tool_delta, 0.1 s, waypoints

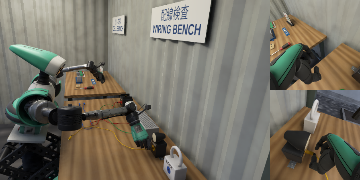R 98 573 841, 36 92 12, 28 2 -96, 10, tips 17 29 106, 18 64 108, 7 44 65, -10 43 57, -22 41 52. L -253 452 1601, 43 90 -1, -2 0 -100, 15, tips 17 -26 107, 17 -68 108, 6 -44 74, -10 -40 66, -21 -39 59. Base. Camera 625, 2 30 95, 100 -5 0

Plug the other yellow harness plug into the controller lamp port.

R489491483500501511505t500496500i500505501m499499506r500499503l501499504 L500500500500500499501t500500500i500500500m500500500r500501500l500500500 B500500500
